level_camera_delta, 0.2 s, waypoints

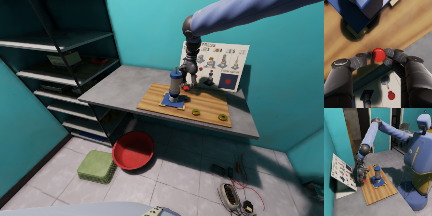R 168 425 679, 1 100 -1, -51 1 86, 33, tips 0 -28 176, 15 27 178, -15 27 178. Base. Camera 472, 0 68 74, 100 0 0

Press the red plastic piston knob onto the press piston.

R500503500501498500496t500504499i500497499m500497499 B500500500
